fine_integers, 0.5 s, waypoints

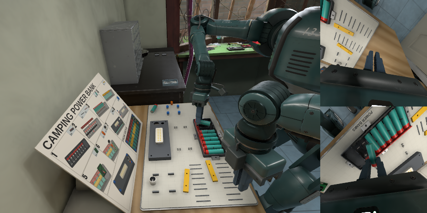R 373 -58 63, 10 22 -97, 44 87 24, 17. L 360 296 138, -1 0 -100, -31 95 0, 6. Base. Camera 530 539 499, 0 -86 -52, -100 3 -5
37294,-5808,6325,7151,29894,3632,1697,36045,29637,13795,4866,-30979,-27,578,0,0,0

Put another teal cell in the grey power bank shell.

36149,-4752,5568,283,31102,4395,0,36052,29624,13798,4869,-30979,-29,789,-5,-2,0
